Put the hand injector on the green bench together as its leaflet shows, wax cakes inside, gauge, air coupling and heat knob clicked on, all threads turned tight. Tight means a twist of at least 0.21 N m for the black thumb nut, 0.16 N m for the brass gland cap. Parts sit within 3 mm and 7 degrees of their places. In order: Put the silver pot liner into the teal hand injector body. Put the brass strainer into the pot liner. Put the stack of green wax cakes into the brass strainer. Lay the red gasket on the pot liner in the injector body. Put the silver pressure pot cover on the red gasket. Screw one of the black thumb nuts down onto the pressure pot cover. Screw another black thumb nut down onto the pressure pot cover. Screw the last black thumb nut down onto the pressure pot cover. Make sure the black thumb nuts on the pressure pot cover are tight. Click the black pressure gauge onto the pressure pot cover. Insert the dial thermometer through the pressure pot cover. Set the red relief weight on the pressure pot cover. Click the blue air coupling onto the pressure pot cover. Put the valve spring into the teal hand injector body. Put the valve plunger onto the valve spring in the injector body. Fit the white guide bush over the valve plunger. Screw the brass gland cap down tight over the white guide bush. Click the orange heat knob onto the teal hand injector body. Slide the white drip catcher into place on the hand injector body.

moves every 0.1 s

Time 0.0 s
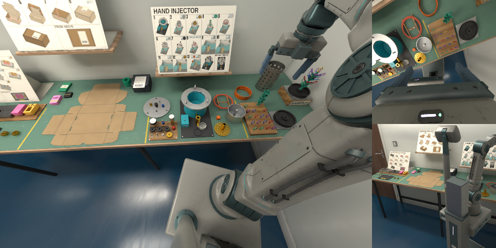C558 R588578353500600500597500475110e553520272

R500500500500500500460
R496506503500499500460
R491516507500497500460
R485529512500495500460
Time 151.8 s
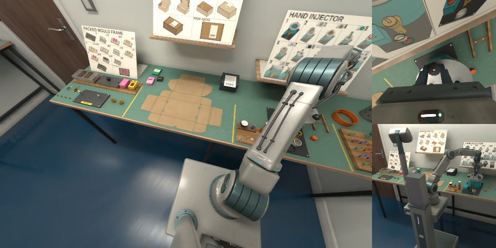C558 R656630372500600500576500435029e585556321

R499500499500554501500
R499500499500554501500e492507510
R499500499500554500500
R499500499500554500500
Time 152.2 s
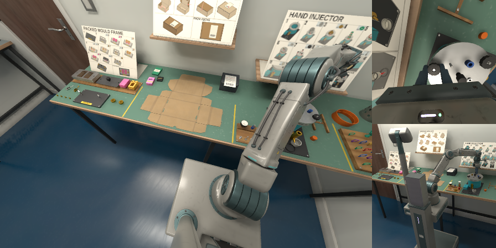C558 R656630372500600500507500400029e582559325

R499500499500554501500
R499500499500554501500
R499500499500554500500
R499500499499554500500
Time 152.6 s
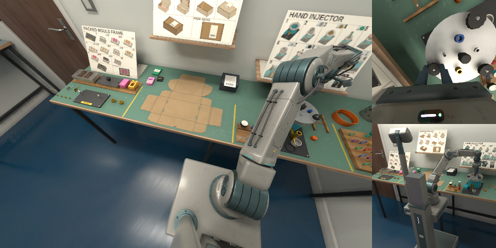C558 R656630372500600500434500425029e580561328

R499500499500554501500e494510510
R499501499500554500500
R499501499499554500500
R499501499499554501500
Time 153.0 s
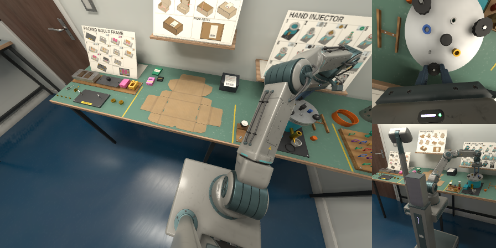C558 R656630372501600500400501495029e578565332

R499501499500554501500
R499501499500554501500
R499501499500554501500
R499501499500550501500e497511508
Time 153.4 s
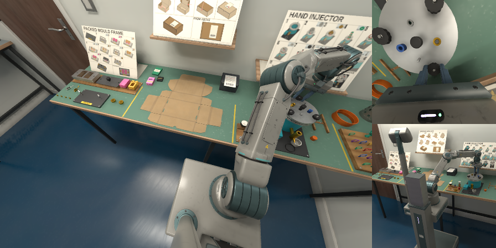C558 R656630372501600500426500568029e576568334

R499501499500532501500
hold
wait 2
R500500500500500500500
hold
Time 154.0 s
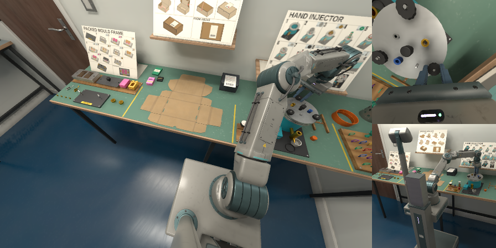C558 R656630372500600500449500586029e576570336

hold
hold
R500500500500500500510
R500500500500500500508
hold
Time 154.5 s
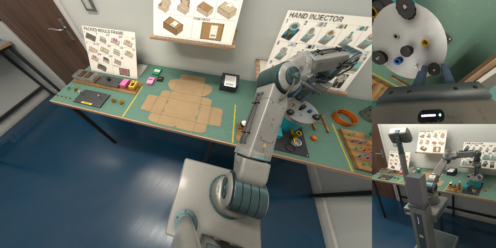C558 R656630372500600500449500586037e576570336

hold
R500500500500491500500
R499500499500471500500
R499500499500454500500
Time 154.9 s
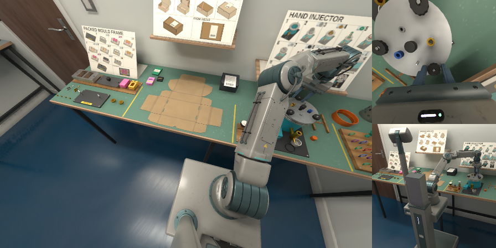C558 R656630372500600500427500568037e576569335

R500500499500447500500
R500500500500446500500
R500500500500446500500e503494495
R500499500500446500500
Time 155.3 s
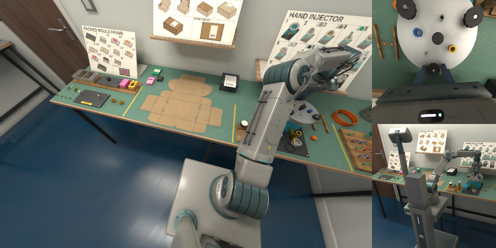C558 R656630372500600500400500496037e578565332

R500500500500447500500
R500500500500447500500
R500500500500446500500
R500500500500446500500
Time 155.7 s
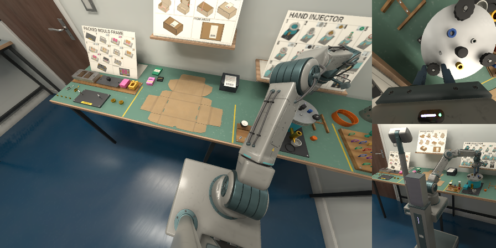C558 R656631372500600499433500426037e580562329

R500499500500446500500e504494493
R499499500500446500500
R500500500500446500500
R501499499500446500500
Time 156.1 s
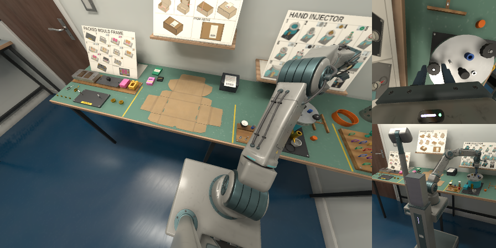C558 R656630372500600499506499400037e582559326

R500500500500446500500
R500500501500446500500e505495494
R500500500500447500500
R500500500500447500500
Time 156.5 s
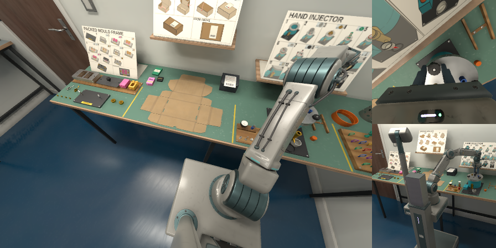C558 R656631372500600499575499434037e585557323

R500499499500446500500
R500499500500446500500
R500500500500446500500
R500500500500446500500
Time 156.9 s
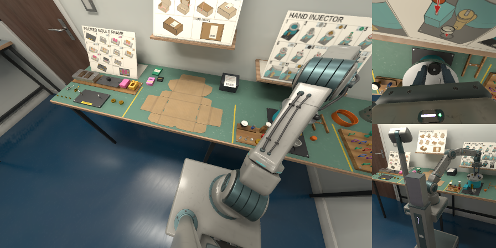C558 R656631372500600500600500508037e588555319

R500499500500446500500e505498493
R500499500500446500500
R500500500500446500500
R501500499500447500500
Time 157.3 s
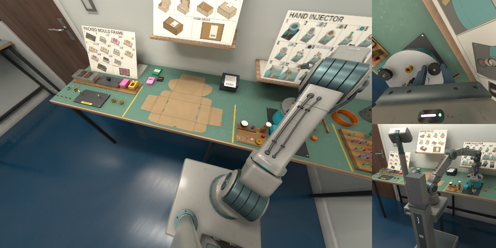C558 R656630372500600499564501577037e591554315

R500500499500447500500
R499500500500446500500
R500500500500446500500
R501500500501446500500
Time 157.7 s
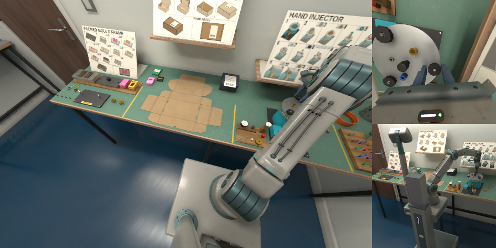C558 R656630372500600499490501599037e595553312

R500500500501446500500
R500499500500455500500e504500495
R500499500500475500500
hold
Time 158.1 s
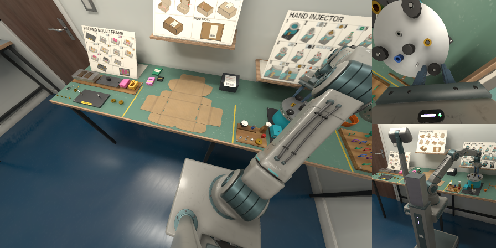C558 R656630372500600499441500581037e597553309

hold
R500500500500500500486
hold
hold
hold
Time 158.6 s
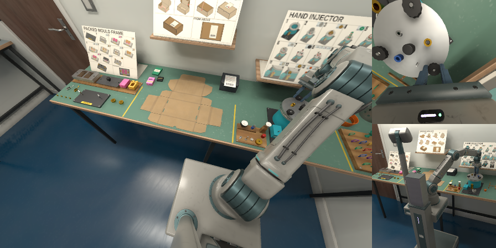C558 R656630372500600500441500581029e597553309

R500500499500500500493
R500500499500500500504
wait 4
R500500500500522500500
R500500500500545500500
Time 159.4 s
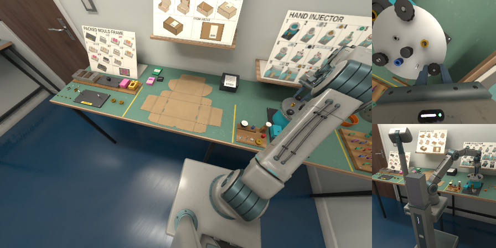C558 R656630372500600500460500592029e597553310

R500500500500554500500
R500500499500554500500
R500500499500554500500
R500501499499554500500
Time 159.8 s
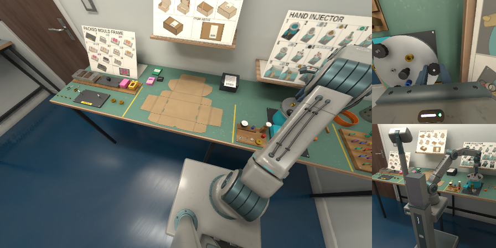C558 R656630372500600500538500593029e593553313

R500501499499554500500e491503511
R500501499500554501500
R500501498500554501500
R500501498499554500500
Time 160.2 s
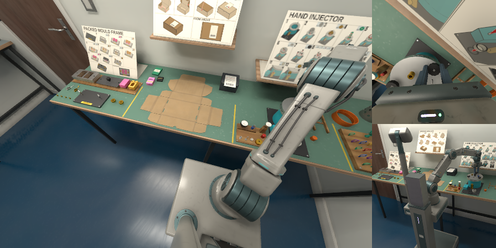C558 R656630372500600500592500538029e590554316

R500501498499554500500
R499501498499554501500e491505511
R499501498499554501500
R499501498499555501500
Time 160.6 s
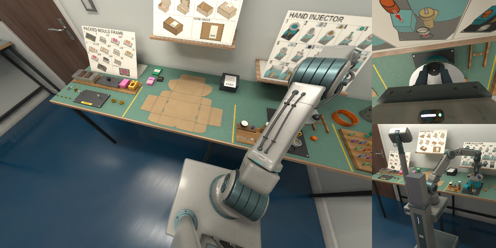C558 R656630372501600500592500460029e586556320

R499501498499555501500
R499501498499554501500
R498501498500554501500
R498501498500554501500
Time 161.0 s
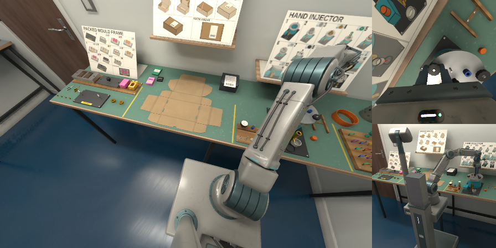C558 R656630372501600500535500406029e584557323

R498501499500554501500e493508510
R498501499500554501500
R498501499500554501500
R498502499500554501500
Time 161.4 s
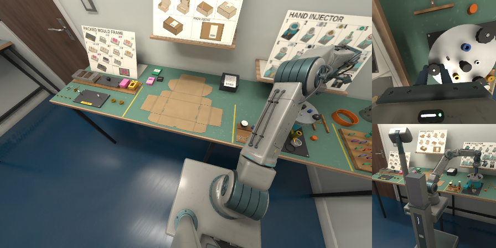C558 R656630372501600500458500409029e581560327

R498502499500554501500
R498502499500554501500e494509510
R498502500500554501500
R499502500500554501500
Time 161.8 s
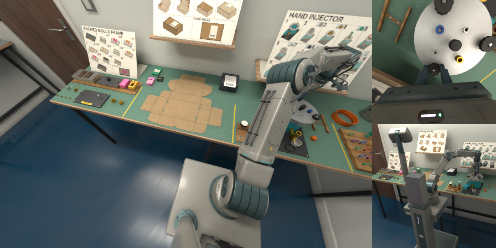C558 R656630372501600500406500467029e579564331

R499502500500554501500
R499502500500554501500
R499502500500554501500e495511508
R499502500500554501500
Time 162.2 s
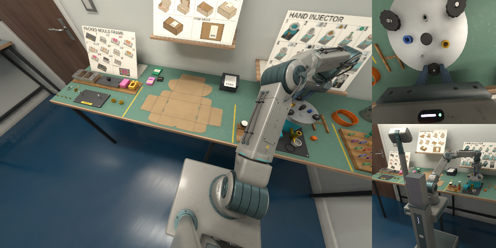C558 R656630372500600500410500544029e577567334

R499502500499554501500
R499502500499550501500
R499502500500532501500
R500502500500512500500
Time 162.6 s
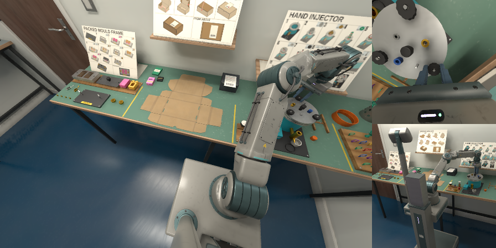C558 R656630372500600500450500586029e576570336

hold
hold
R500502500500500500510
R500502500500500500509
hold
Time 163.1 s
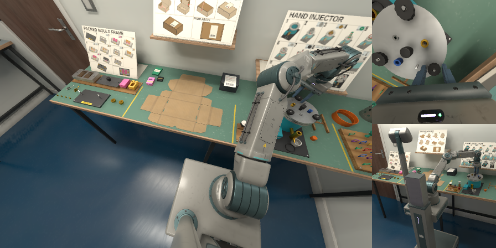C558 R656630372500600500450500587038e576570336

hold
R499500500500496500500
R499500500500477500500
R500500500500457500500e502495497
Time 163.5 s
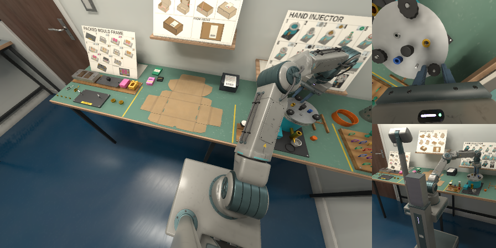C558 R656631372500600500439501579038e576569335

R500500500500448500500
R500500500500446500500
R500499499500446500500
R500499499500446500500
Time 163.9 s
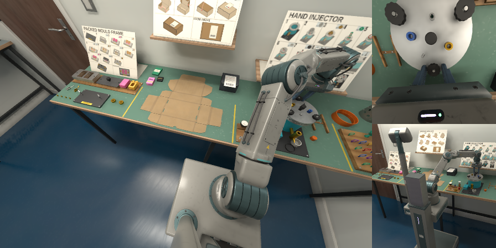C558 R656631372500600499401500513038e577566333

R500499500500446500500e504494494
R500500500500446500500
R500500500500446500500
R500499500500446500500
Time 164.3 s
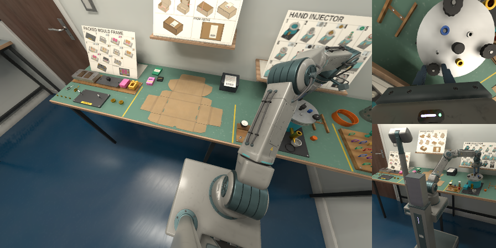C558 R656631372500600499421500438038e579563330

R500500500500446500500
R500500500500446500500
R500500500500446500500e505495494
R500499500500446500500
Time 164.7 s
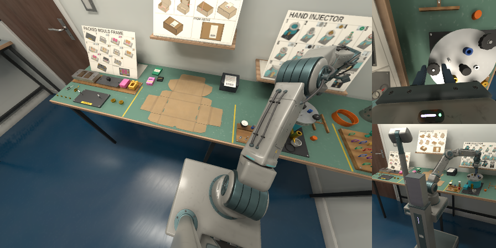C558 R656631372500600500489500401038e582560326

R500500500500446500500
R500500499500446500500
R500499500500446500500
R500499500500446500500
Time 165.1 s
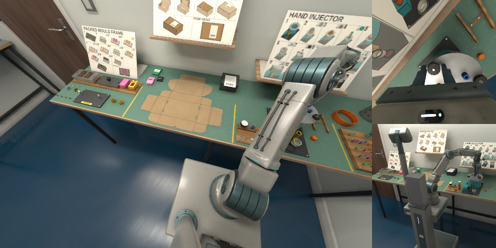C558 R656631372500600500564500423038e585557323

R500500500500446500500
R500500500500446500500e506497494
R500500500500446500500
R500500500500446500500
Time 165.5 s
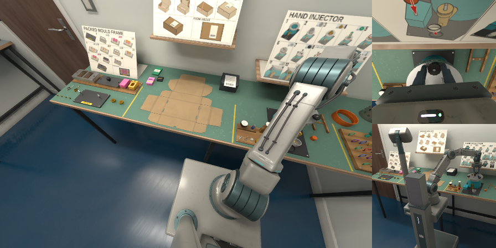C558 R656631372500600500600500492038e588555319

R500499499500446500500
R500499500500446500500
R500500501500446500500
R501500500500446500500
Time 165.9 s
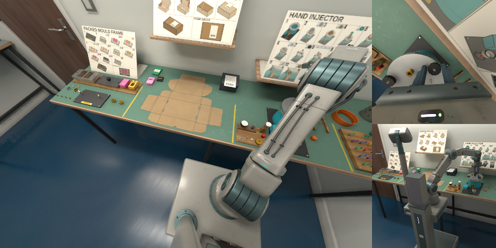C558 R656631372500600499575501566038e591554316

R500500500501446500500
R500499500501446500500e505497493
R500500499500446499500
R500500500500446499500
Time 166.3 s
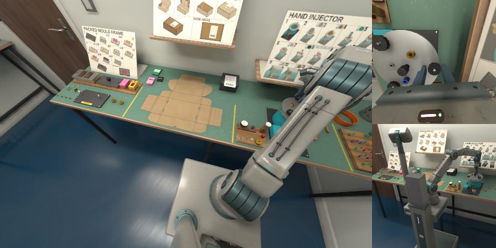C558 R656631372500600500505500600038e594553313

R500500500500446500500
R500499500500449500500
R500500500500468500500
R500500500500488500500
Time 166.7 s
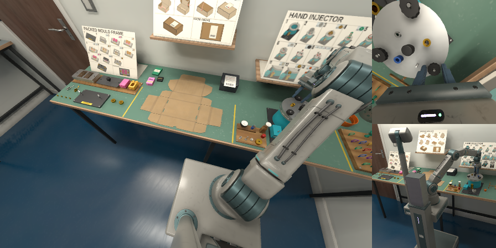C558 R656631372500600500442501581038e597553310

hold
R500500500500500500485
hold
hold
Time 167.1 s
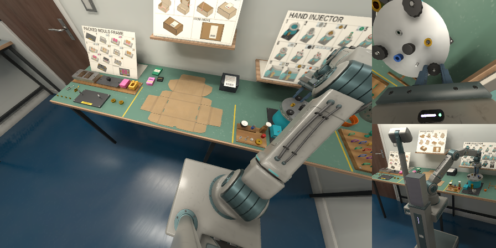C558 R656631372500600499440501580030e597553309

hold
R500500499500501500493
hold
hold
R500500499500522500500
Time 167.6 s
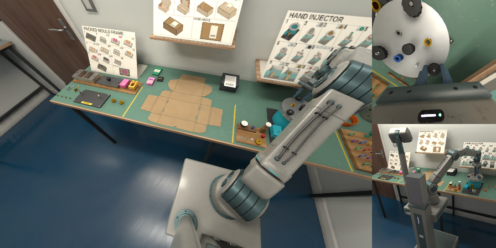C558 R656631372500600500443501582030e597553309

R500500499500544500500
R500500500500554500500
R500500500500555500500
R500500499500555500500e490502511
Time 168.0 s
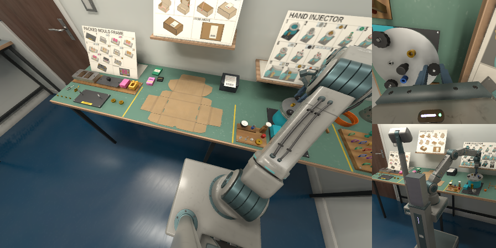C558 R656631372500600500518500598029e594553312

R500500499500554501500
R500500499500554501500
R500500499500555500500
R500500498500555500500
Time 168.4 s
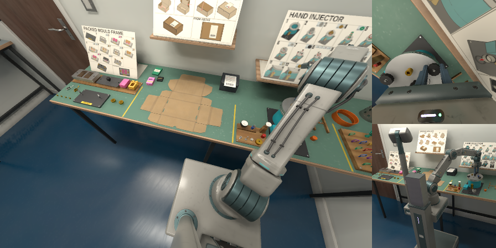C558 R656631372500600500583500555029e591554316

R500500498500555500500
R500500498499554500500
R499500498499554501500
R499501498500555501500e491505511
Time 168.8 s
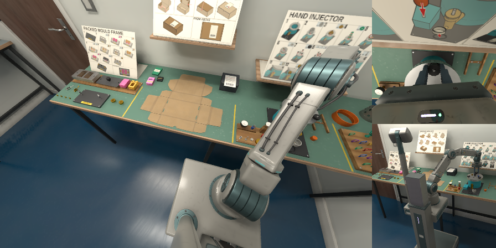C558 R656631372500600500598500478029e588555319

R499501498500555501500
R499501498499554501500
R498501498499554501500
R498501498499555501500
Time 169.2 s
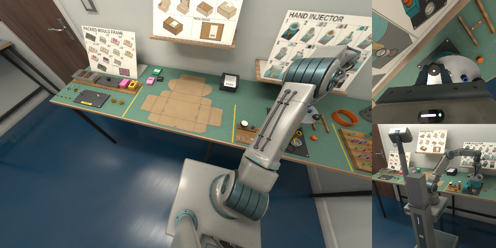C558 R656631372501600500552500415029e584557323

R498501498500555501500
R498501498500554501500
R498501499500554501500
R498501499500555501500e493509510
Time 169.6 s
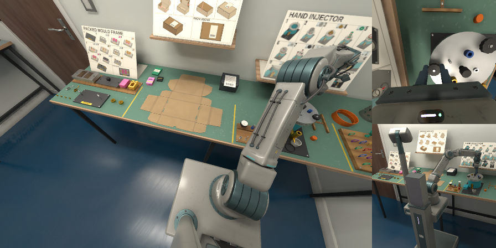C558 R657631372501600500475500403029e582560326

R498501499500555501500
R498501499500554501500
R498501500500554501500
R498501500500554501500
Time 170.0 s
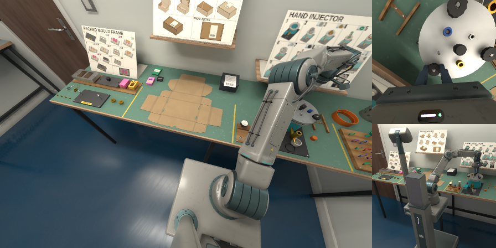C558 R656631372501600499413500451029e579563330

R498501500500554501500e494509509
R499501500500555501500
R499502500500555500500
R499502500500554500500
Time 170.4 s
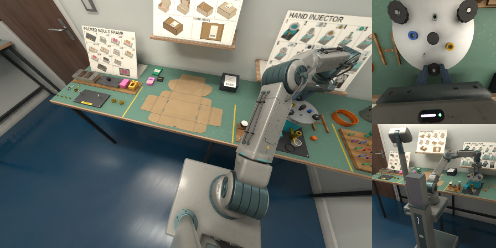C558 R656631372500600500404500529029e577566333

R499502500500551500500
R499502500500532500500
R500502500500512500500
hold
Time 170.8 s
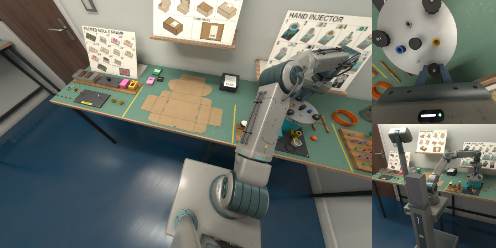C558 R656631372500600500422501563029e576568335

hold
R500502500500510500500e499505503
R500502500500521501500
R500502500500526501500
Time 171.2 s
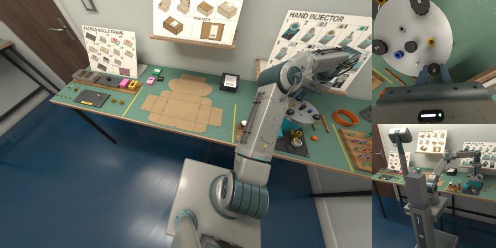C558 R656630372500600500436500577029e576569335

R500502500500524500500
R500502500500515500500
R500502500500506500500
hold
